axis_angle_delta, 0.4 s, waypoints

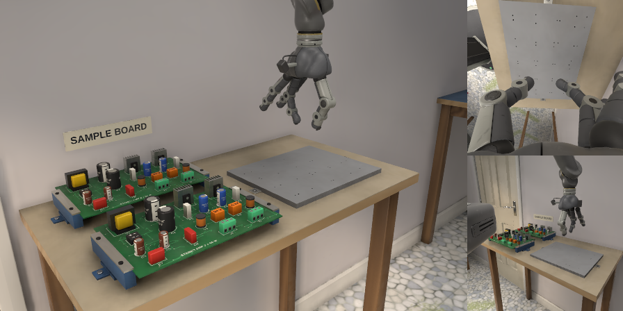R 436 -353 139, 0 0 -100, 77 -64 0, 42, tips 0 -34 176, 30 124 157, 0 32 178, -30 123 158. Base. Camera 395 658 404, 21 -92 -34, -98 -21 -2

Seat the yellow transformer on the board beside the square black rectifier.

done
